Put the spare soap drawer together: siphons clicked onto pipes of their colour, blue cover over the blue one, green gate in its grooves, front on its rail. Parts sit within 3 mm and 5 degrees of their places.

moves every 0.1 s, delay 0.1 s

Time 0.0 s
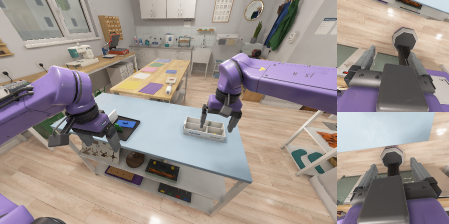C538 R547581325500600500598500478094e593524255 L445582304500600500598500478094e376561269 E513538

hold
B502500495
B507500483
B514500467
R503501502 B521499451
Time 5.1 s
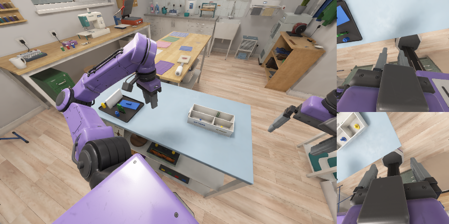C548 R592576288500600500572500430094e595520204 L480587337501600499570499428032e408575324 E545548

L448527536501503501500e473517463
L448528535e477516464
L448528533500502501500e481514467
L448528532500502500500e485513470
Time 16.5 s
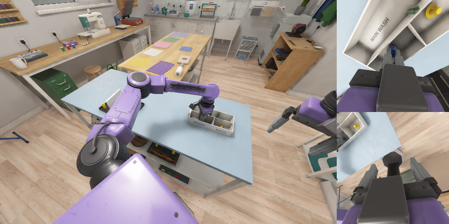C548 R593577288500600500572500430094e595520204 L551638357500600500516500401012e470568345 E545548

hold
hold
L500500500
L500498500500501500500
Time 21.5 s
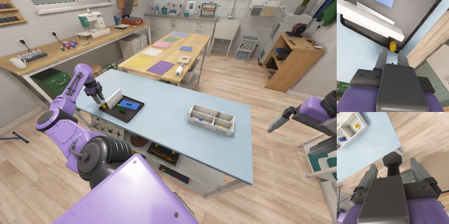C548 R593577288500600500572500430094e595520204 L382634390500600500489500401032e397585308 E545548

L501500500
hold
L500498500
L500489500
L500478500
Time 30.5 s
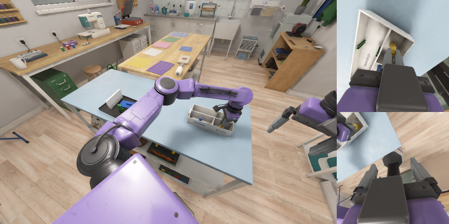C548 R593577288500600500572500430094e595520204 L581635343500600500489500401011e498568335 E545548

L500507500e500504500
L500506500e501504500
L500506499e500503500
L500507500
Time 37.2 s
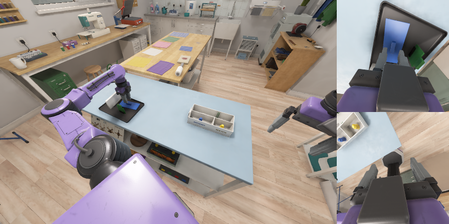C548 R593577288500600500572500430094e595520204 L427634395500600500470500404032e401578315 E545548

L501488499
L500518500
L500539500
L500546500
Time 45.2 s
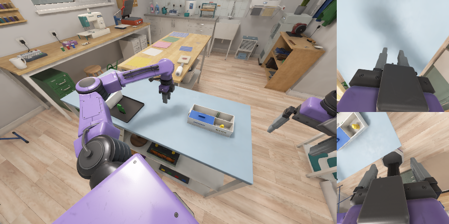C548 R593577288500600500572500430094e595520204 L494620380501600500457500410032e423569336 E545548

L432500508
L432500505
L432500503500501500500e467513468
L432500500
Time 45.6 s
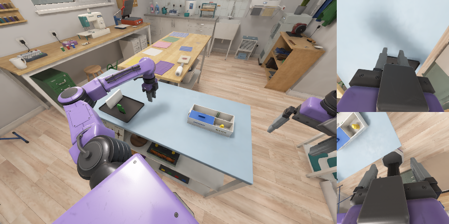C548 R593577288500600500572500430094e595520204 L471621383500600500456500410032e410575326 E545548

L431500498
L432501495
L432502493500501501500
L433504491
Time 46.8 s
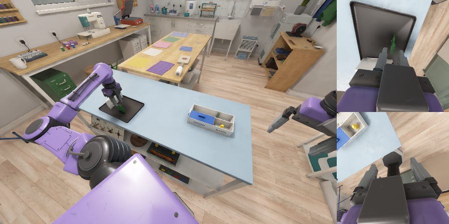C548 R593577288500600500572500430094e595520204 L419625378500600500455500411032e393586299 E545548

L499516500
L499521500
L499520500
L500513499
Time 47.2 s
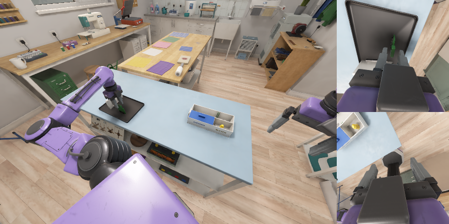C548 R593577288500600500572500430094e595520204 L418631378500600500454500411032e394587299 E545548

hold
hold
L500500500500500500468
hold
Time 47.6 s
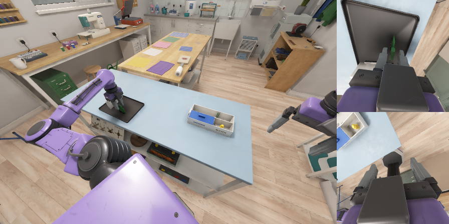C548 R593577288500600500572500430094e595520204 L418633378500600500454500411027e394588298 E545548

hold
hold
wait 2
L500486500
L502471500
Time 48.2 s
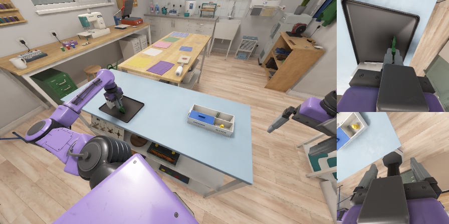C548 R593577288500600500572500430094e595520204 L418633378500600500454500411009e394588298 E545548

L511455502500497500500
L523449505500494500500
L539454509500489500500
L553465513500485500500
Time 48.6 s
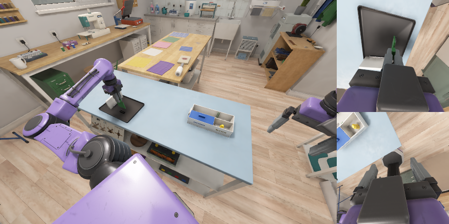C548 R593577288500600500572500430094e596520204 L423618379500600500458500409009e394583301 E545548

L562477514500482500500
L566485514500481500500
L568491512500481500500
L569495510500481500500
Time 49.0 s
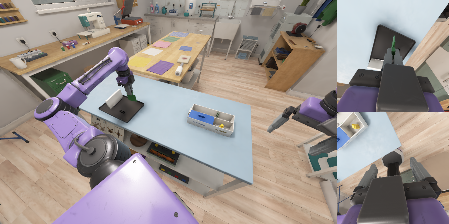C548 R593577288500600500572500430094e595520204 L444610384500600500478500402009e400576313 E545548

L569498508500481500500
L569499507500480500500
L569499505500480499500
L570499503501480499500
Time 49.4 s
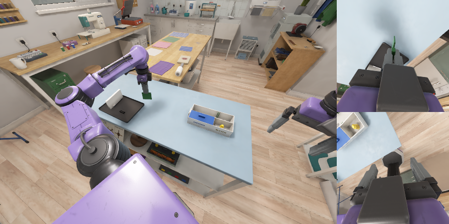C548 R593577288500600500572500430094e595520204 L468609387499600499501499400009e411573326 E545548

L570500501501481499500
L570500499501481500500
L569500497500480500500
L569499495500480500500
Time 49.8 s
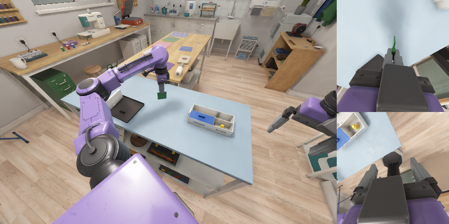C548 R593577288500600500572500430094e595520204 L492609388500600500525500403009e425570337 E545548

L569500493501480499500
L569499491501481499500e551493514
L568499488501481499500e553493511
L568499486500480500500e555493507
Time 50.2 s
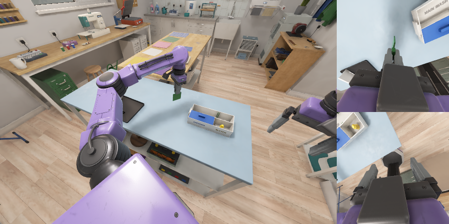C548 R593577288500600500572500430094e595520204 L517609385500600500547500412009e442567343 E545548

L567500483501480500500e556493504
L567500481501480499500e555493500
L566500478501481499500e555493496
L565500477500481499500e557494492
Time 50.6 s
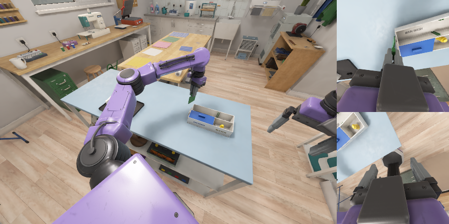C548 R593577288500600500572500430094e595520204 L540609380499600500567500425009e462564345 E545548

L564501474500480499500e557494488
L563503472501480500500e557496483
L562506470501480499500e554496479
L558509469501482499500e553500477
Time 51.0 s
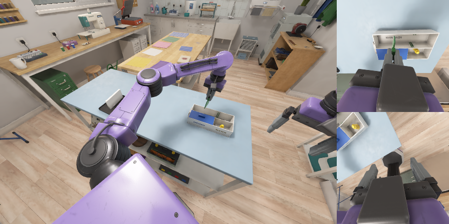C548 R593577288500600500572500430094e595520204 L563610371499600500582500443009e482562342 E545548

L547513473500485499500e544505479
L533515480500489500500
L518512490
L507507496
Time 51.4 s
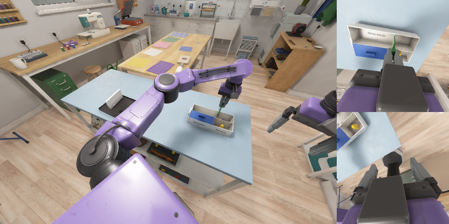C548 R592577288500600500572500430094e595520204 L579615361499600500591500459009e500564333 E545548

L501502500501499499500
hold
hold
hold
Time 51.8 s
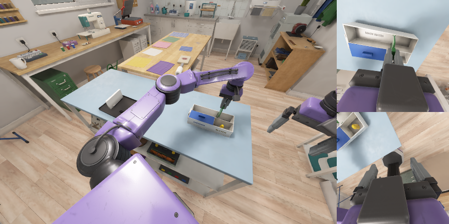C548 R593577288500600500572500430094e595520204 L579616361500600500591500460009e500564333 E545548

hold
L500502500
L499504500
L499506499
L499507500
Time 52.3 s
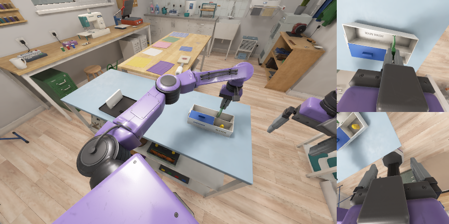C548 R593577288500600500572500430094e595520204 L579617361500600501591500460009e500564334 E545548

L500507500
L500507500
L500507499
L499507499
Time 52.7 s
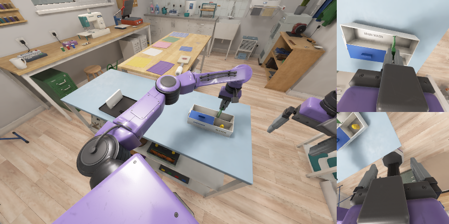C548 R593577288500600500572500430094e595520204 L579619361500600500591500460009e500565334 E545548

L499508500
L500507501
hold
L500502500
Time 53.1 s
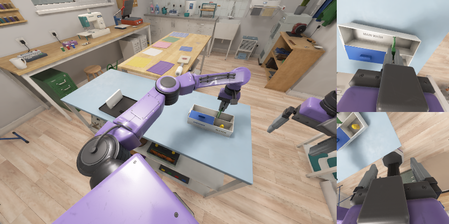C548 R593577288500600500572500430094e595520204 L579622361500600500591500459009e500566334 E545548

hold
hold
hold
L500507500
L500515500
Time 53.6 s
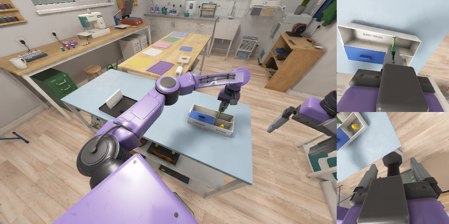C548 R593577288500600500572500430094e595520204 L579622361500600500591500459009e499566334 E545548

L500523500
L500525500
L500523500e501515501
L500518499e500513501
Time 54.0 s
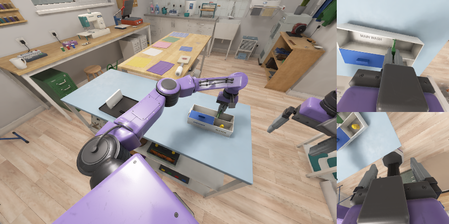C548 R593577288500600500572500430094e595520204 L579628361500600500591500460009e500569334 E545548

L500511499e500509501
L500505500e501502500
hold
hold
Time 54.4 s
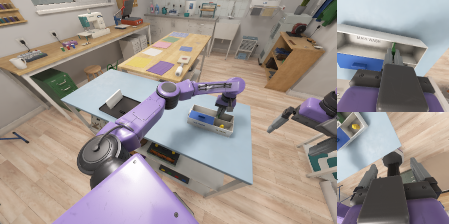C548 R593578288500600500572500430094e595521204 L579634361500600500591500459009e500573334 E545548

hold
L500501500500500500514
hold
hold
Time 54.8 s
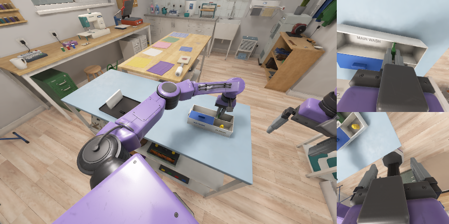C548 R593578288500600500572500430094e596521204 L579634361500600500591500459023e500573334 E545548

hold
hold
hold
hold
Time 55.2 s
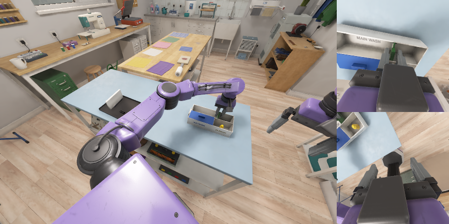C548 R593578288500600500572500430094e596521204 L579634361500600500591500460023e500573334 E545548

hold
hold
Re498504500 L500497500
L500486500
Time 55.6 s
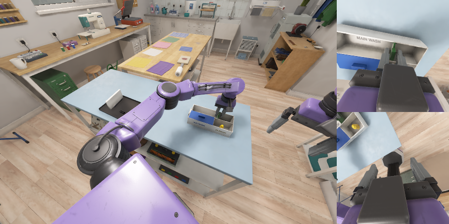C548 R593578288500600500572500430094e595521204 L579634361500600500591500460023e500573334 E545548

L498472501
L491463507
L482463514500500500509
L468475525e472490514
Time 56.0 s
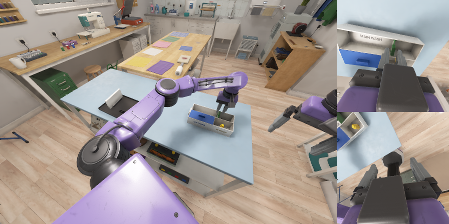C548 R592576288500600500572500430094e595520204 L578623362500600501591500460023e497566336 E545548

L456488534e464498519
L447498539e456502520
L444501540499499500500e456502518
L442501539e456502515
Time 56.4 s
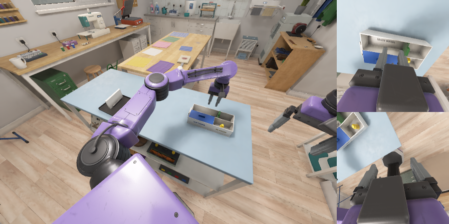C548 R593576288500600500572500430094e595520204 L565619372500600501591500459032e487566341 E545548

L442500536e457502512
L441500534e456503509
L440500533500499501500e457502506
L438500531e457503504
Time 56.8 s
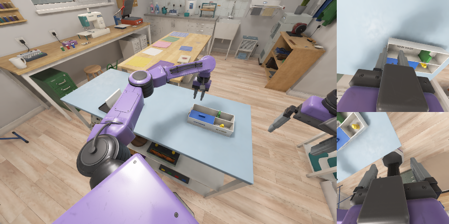C548 R593576288500600500572500430094e595520204 L545619385501600500592499460032e471566345 E545548

L438500529e457503501
L437501527e458503499
L437500525500499500500e460504498
L435500523e460504496
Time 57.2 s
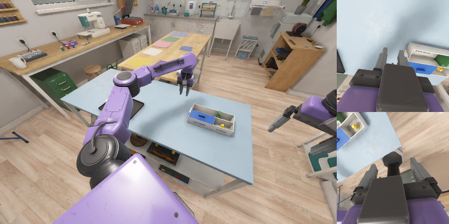C548 R593576288500600500572500430094e595520204 L520619396500600500592500461032e452568345 E545548

L435500521e460504493
L433501519e462503492
L434500517e463505490
L433500515500499500500
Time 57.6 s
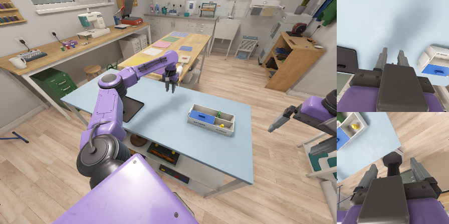C548 R593576288500600500572500430094e595520204 L500619403500600500592500462032e441569343 E545548

L433500512
L432501510500499501500
L432500508500499501500
L432500506
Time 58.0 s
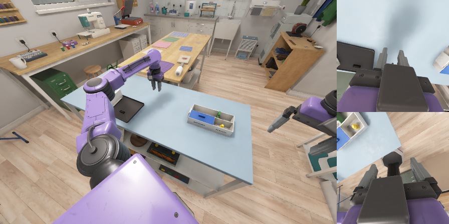C548 R593577288500600500572500430094e595520204 L477620407501600500593499462032e429571339 E545548

L432500504
L432500502
L431501500500499500500
L431501498
